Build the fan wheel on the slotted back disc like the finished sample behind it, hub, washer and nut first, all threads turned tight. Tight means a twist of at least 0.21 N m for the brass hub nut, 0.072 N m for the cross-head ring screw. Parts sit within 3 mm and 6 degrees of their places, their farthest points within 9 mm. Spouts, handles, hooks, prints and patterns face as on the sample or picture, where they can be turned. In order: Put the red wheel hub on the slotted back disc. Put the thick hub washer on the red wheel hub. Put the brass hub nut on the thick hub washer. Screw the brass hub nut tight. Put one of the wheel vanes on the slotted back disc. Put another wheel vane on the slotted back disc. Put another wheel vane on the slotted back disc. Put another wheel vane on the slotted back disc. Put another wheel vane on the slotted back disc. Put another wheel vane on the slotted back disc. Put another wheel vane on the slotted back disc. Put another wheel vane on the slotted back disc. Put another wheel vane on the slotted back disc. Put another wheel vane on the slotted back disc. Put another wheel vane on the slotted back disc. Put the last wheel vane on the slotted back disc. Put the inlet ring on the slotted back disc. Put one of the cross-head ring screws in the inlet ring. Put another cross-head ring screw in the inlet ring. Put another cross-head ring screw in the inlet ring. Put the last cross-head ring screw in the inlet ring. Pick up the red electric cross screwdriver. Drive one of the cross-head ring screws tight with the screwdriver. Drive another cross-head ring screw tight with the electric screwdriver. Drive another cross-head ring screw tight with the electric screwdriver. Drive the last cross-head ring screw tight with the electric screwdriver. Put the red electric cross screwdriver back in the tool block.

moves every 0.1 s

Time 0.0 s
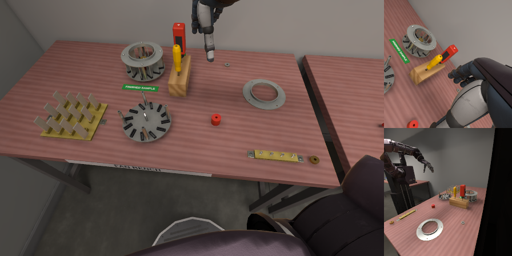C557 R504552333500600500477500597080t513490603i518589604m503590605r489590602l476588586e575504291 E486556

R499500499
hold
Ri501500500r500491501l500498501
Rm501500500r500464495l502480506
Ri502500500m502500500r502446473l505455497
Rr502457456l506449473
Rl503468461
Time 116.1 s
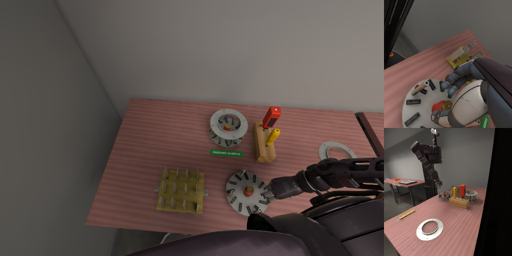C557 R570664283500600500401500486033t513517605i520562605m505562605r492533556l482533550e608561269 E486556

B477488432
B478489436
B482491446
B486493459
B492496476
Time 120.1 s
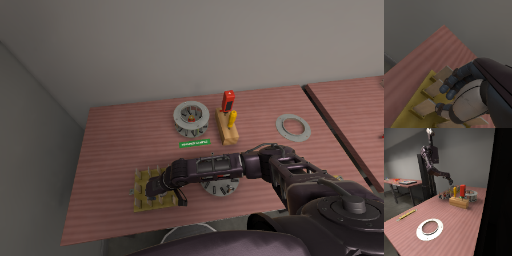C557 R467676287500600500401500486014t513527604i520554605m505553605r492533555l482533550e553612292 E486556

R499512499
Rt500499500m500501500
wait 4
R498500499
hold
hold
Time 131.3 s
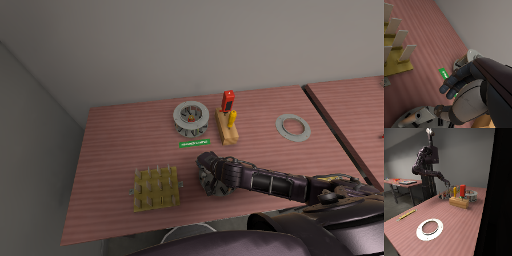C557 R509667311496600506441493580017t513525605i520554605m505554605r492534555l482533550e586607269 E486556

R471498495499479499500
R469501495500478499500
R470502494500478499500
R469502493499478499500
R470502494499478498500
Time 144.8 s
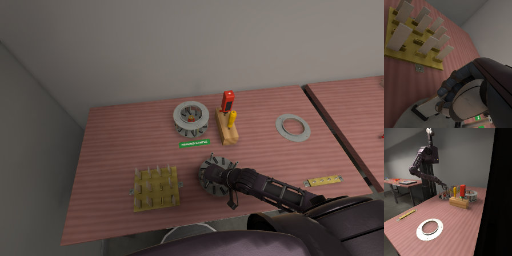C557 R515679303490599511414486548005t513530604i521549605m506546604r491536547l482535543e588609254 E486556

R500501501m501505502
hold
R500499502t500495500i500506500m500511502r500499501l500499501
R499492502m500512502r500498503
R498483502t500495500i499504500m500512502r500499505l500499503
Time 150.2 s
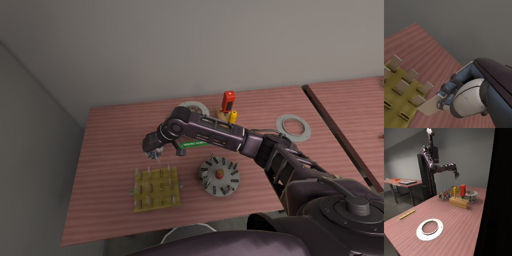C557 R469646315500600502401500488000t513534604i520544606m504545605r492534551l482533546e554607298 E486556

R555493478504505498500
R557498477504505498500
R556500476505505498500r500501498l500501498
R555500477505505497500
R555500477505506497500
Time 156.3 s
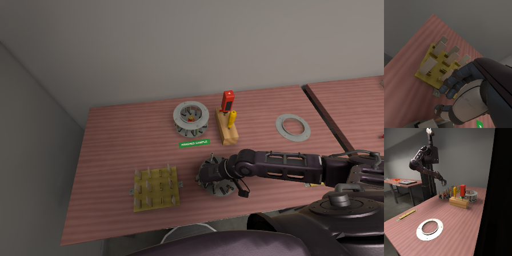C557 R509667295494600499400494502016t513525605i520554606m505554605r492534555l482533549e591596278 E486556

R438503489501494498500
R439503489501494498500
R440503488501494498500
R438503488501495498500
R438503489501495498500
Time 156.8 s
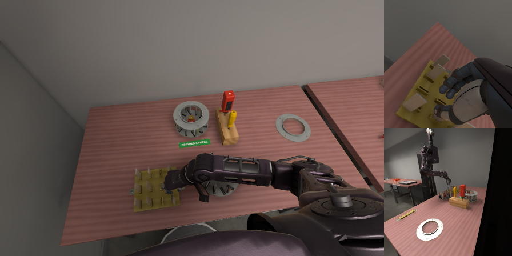C557 R480668290498600500400498493016t513525605i520554606m505554605r492534556l482533550e568613282 E486556

R440504489501495499500
R446511490501495499500
R455518491500496499500
R471522494
R487520497
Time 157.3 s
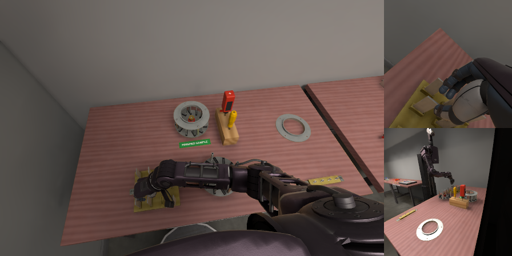C557 R457675286500600500401500486016t513525605i520554606m505554605r492534556l482533550e544620283 E486556

R497513499
hold
hold
hold
R498505499
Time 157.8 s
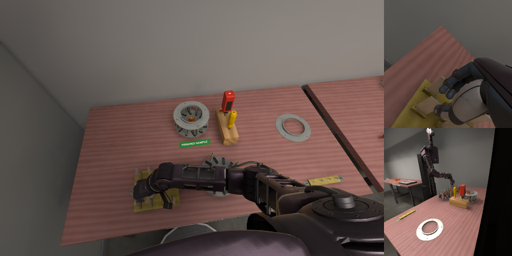C557 R456678286500600500401500486016t513525605i520554606m505554605r492534556l482533550e543620282 E486556

R498510499t500503500i500497499m500496500
R498513499t500505499i500496499m500498500r500500499
R499512500t500503500i500497500m500497500r499500500
R499508500t500504499i500498500
R500504500t500499500i500501500m500500501
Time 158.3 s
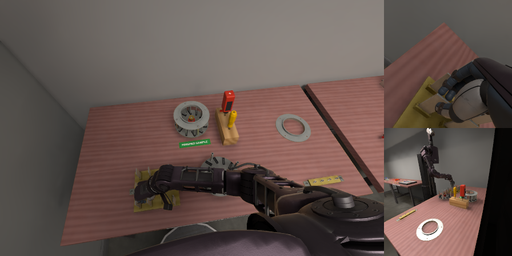C557 R456683286500600500401500486009t513529604i520550605m505551605r491534555l482533550e541621281 E486556

Ri500501500m500499500
Rt499502501i500495500m500495500r501500500
R499500499i500495500
Rt500504500i500494500m500495500
Rt500506500i500494500m500495500
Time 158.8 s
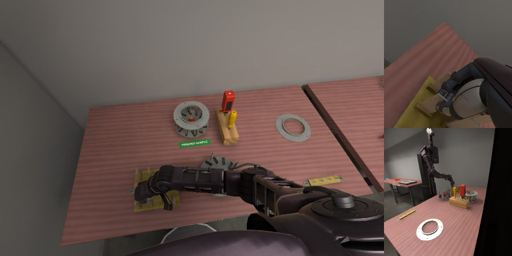C557 R456683286500600500401500486002t512531605i520546605m505546605r492534556l482533550e541621281 E486556

R499498500t500506500m500495500
R499491500t500504499i499498499m500499499
R500481500t501509496i498496498m499497497r500500498l500500499
R500465500t502515494i498495497m499494496l501500498
R499450499t502516493i499496497r500500497
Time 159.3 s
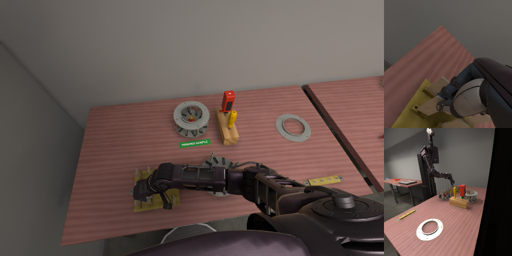C557 R456676286500600500401500486000t512532605i519542605m505544605r492534554l482533549e543620283 E486556

R499440499t503518494i499495498m500492497l501500498
R501438500t503517494i499493497r500500498l500500498
R510442501500499499500t502515494r500500498l500500498
R521448502501497499500
R538466504503495499500m498491496r499500498l500500498
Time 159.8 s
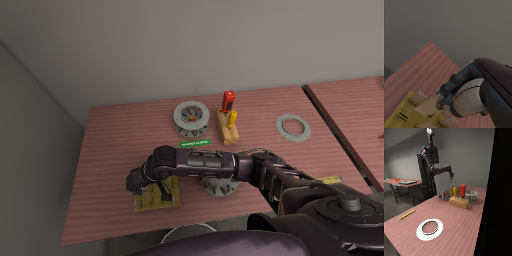C557 R460648286500600501401500485000t513533605i521544606m507545606r492534551l482533546e548615290 E486556

R552482505504493500500
R562495505504491499500t502516494r500500498l500501498
R563499505504491499500
R562501506504491499500
R562501506504491499500r500501499l500501499
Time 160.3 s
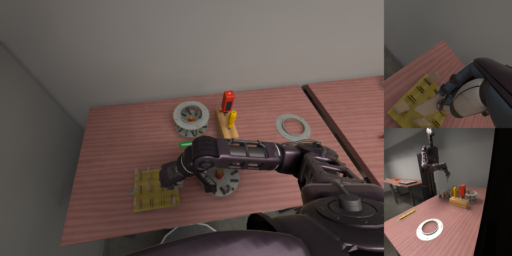C557 R487644289500600508404502472000t513533605i521543606m506544606r492534549l482534544e574603290 E486556

R562500506504491499500
R562500506504491499500
R561501506504492499500
R560503506504492499500r499501499
R554511505504493498500
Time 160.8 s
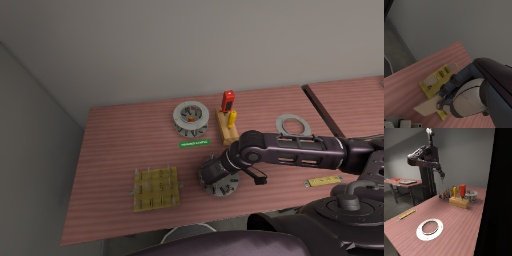C557 R517644293499599515409505459000t513533605i521543606m506544606r492535548l482535543e598582280 E486556

R545521505503494499500
R528531503
R514539502501498499500
R503543500
R499543500
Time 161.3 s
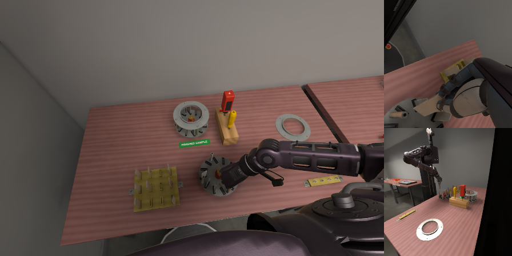C557 R530659294499598518412508454000t513533605i521543606m506544606r491535547l482535543e601580276 E486556

R499536499
R499526500
R499514500
hold
R499501499
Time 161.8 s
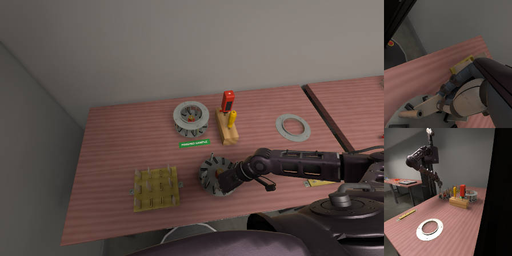C557 R530671294500598518412508454000t513533605i521543606m506544606r491535547l482535543e598587276 E486556

hold
hold
R498505499501501501500
R497511498502501503500
R497515498502501504500
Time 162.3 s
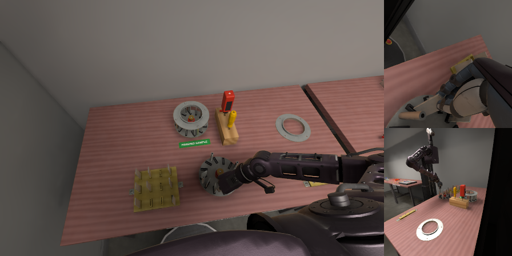C557 R530673294497598519411507455000t513533605i521543606m506544606r491535547l482535543e598588276 E486556

R497515498502502503500t503516494i497492497m499491495r500501499
R497510499
R498504499
R499500500501500500500
hold
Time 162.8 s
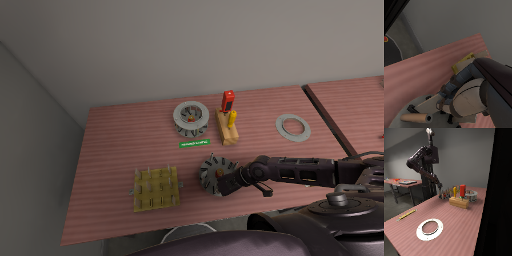C557 R529677293496598521410505456000t513533605i520544606m507543605r491536547l482535543e597590275 E486556

hold
R499500500
R499501500
R499502500
R499502499
R499502499
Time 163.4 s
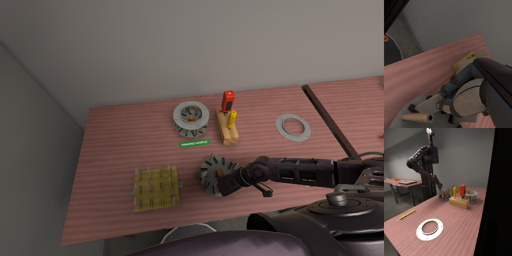C557 R529678293496598521410505456000t513533605i520543606m507543605r491536547l482535543e596591275 E486556

R498502499
R499502499
R500501498499500501500
R501501499497499502500
R501501503493499503500
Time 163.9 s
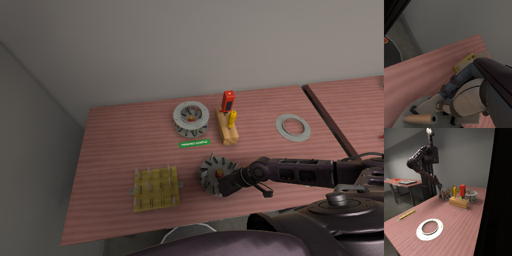C557 R530679293494598519410503456000t513533605i520543606m507543605r491536547l482535543e596591275 E486556

R501502506491499503500
R501502508490499503500
R501502507491498502500
R500502507491497501500
R500502506492497501500
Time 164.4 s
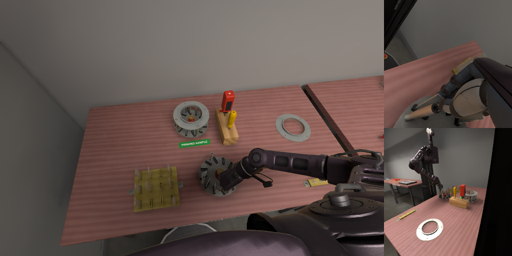C557 R530680296490599503412492453000t513533605i520543606m507543605r491536547l482535543e593594277 E486556

R500502504494496501500
R499502502498496501500
R499501500500497500500
hold
R500500499500501500500i498493497
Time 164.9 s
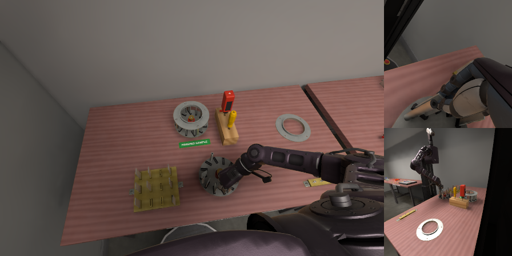C557 R530680297489599499414490450000t513533605i520543606m507543605r491536547l482535543e591595279 E486556

R500500500500502500500
R499500500
hold
hold
hold
R500500500500501499500t502514495i499494498m498492496
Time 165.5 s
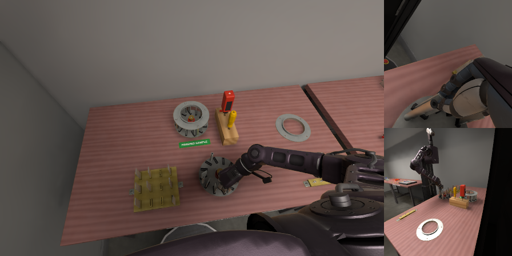C557 R530680297488599499413490451000t513533605i520544606m507543605r491536547l482535543e591595279 E486556

R501500500t501510497i499496498m498495497
Rt500503499i500499499m499498499
Rt500499500i500501500m500501500
Rt500497500i500503500m501503500
Rt500495500i500505500m501505500
